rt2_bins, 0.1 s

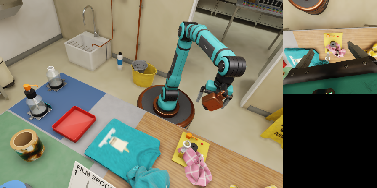R 563 189 306, 0 0 -100, 0 100 0, 110. Base. Camera 1221 -37 917, -69 -13 -71, -28 96 9

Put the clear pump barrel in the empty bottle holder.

0 128 128 128 128 128 128 0 128 107 128
